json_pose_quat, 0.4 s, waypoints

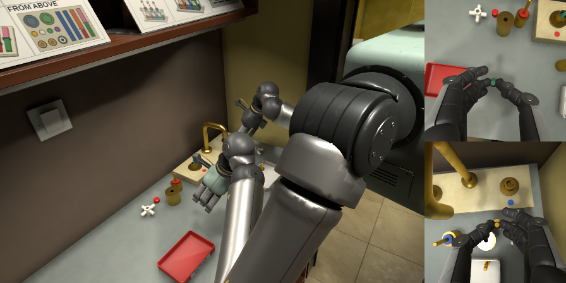R 634 -63 108, 47 15 -87, 28 -96 -1, 6, tips 0 -9 144, 23 21 146, 0 14 145, -23 21 146. L 426 250 110, 44 16 -88, 33 -94 -1, 5, tips 0 9 144, 23 -21 147, 0 -14 145, -23 -21 147. Base. Camera -93 556 664, 72 -47 -51, -59 -80 -9
{"right": {"position": [0.634, -0.063, 0.108], "rotation": [0.042, -0.958, -0.134, -0.252], "gripper": 0.006, "thumb": [0.000, -0.009, 0.144], "index": [0.023, 0.021, 0.146], "middle": [0.000, 0.014, 0.145], "ring": [-0.023, 0.021, 0.146]}, "left": {"position": [0.426, 0.250, 0.110], "rotation": [0.045, -0.956, -0.162, -0.239], "gripper": 0.005, "thumb": [0.000, 0.009, 0.144], "index": [0.023, -0.021, 0.147], "middle": [0.000, -0.014, 0.145], "ring": [-0.023, -0.021, 0.147]}, "base": [0.000, 0.000, 0.000]}

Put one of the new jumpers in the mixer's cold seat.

{"right": {"position": [0.731, -0.070, 0.091], "rotation": [0.002, -0.967, -0.056, -0.250], "gripper": 0.000, "thumb": [0.000, -0.005, 0.142], "middle": [0.000, 0.007, 0.142]}, "left": {"position": [0.396, 0.345, 0.073], "rotation": [0.056, -0.941, -0.224, -0.246], "gripper": 0.000, "thumb": [0.000, 0.002, 0.141], "middle": [0.000, -0.007, 0.142]}}
